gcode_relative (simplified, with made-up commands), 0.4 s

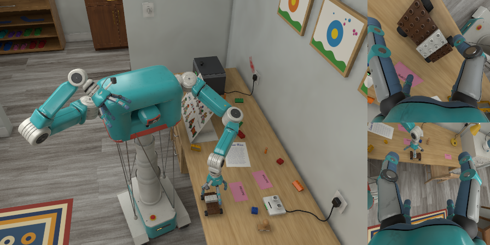R 315 -181 609, 51 55 -67, 62 -77 -16, 126, tips 0 -73 123, 72 0 123, 0 72 123, -72 0 123. L 513 203 86, 10 -2 -99, -20 -98 0, 110, tips 0 63 123, 93 0 111, 0 -61 124, -93 0 112. Base. Camera 1293 -362 1412, -67 33 -67, 43 90 1

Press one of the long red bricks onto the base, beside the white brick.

T2 G91 G1 X-64.1 Y73.5 Z25.0 A-5.1 B-15.6 C18.7 S111.9
T2 M100 (index) 0.3 0.0 -1.0
